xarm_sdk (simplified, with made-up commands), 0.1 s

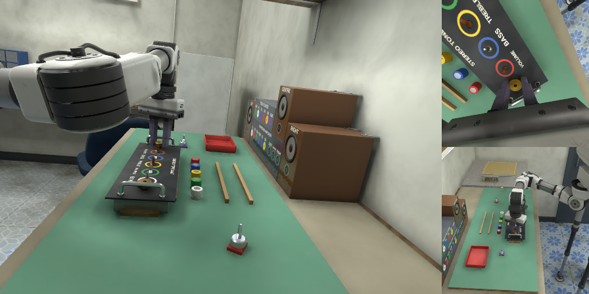R 635 104 65, 0 0 -100, -85 53 0, 25. Base. Camera 579 -616 272, 29 92 -27, 95 -27 12
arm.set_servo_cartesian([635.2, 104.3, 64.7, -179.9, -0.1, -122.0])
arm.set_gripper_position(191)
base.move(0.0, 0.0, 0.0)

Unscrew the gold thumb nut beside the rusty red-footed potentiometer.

arm.set_servo_cartesian([635.4, 104.0, 64.7, -179.8, -0.3, -120.1])
arm.set_gripper_position(1)
base.move(-0.2, -0.1, 0.0)
